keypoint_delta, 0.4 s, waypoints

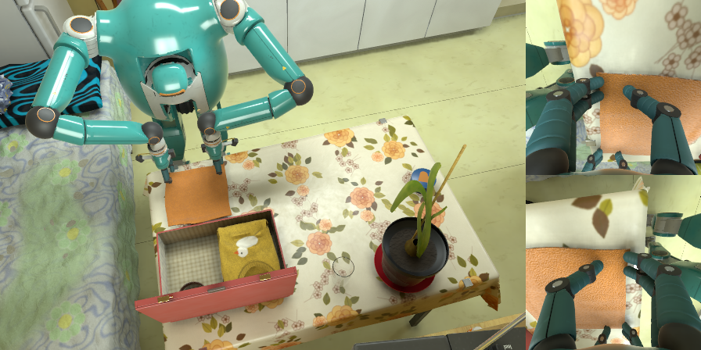R -402 1265 840, 0 100 -1, -18 1 98, 28, tips 0 -23 145, 12 22 146, -12 22 146. L -225 1266 871, 0 100 -1, 18 -1 -98, 26, tips 0 22 145, 12 -21 147, -12 -21 147. Base. Camera 1290, -4 84 55, 100 5 0

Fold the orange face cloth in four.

R500506500501499495499500504t500499501i500500500m500501500 L500506500501499495499500504t500500500i500500500m500500500 B500500500
